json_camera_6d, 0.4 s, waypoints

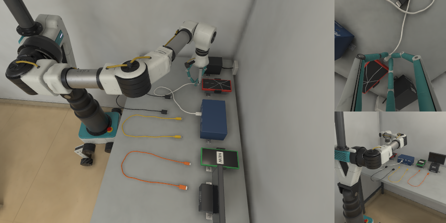R 153 -159 961, -1 53 85, -10 -84 53, 9, tips 0 -13 199, 6 6 199, -8 7 198. Base. Camera 781, -3 -53 -84
{"arm": {"position": [0.153, -0.159, 0.961], "rotation": [-0.995, 0.082, -0.062, -0.103, -0.844, 0.526], "gripper": 0.009, "thumb": [0.000, -0.013, 0.199], "index": [0.006, 0.006, 0.199], "middle": [-0.008, 0.007, 0.198]}, "base": [0.000, 0.000, 0.000]}

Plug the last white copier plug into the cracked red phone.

{"arm": {"position": [0.158, -0.159, 0.960], "rotation": [-0.997, 0.061, -0.048, -0.077, -0.846, 0.527], "gripper": 0.000, "thumb": [0.000, -0.005, 0.197], "index": [0.000, 0.000, 0.195], "middle": [-0.002, 0.002, 0.196]}, "base": [0.000, 0.000, 0.000]}
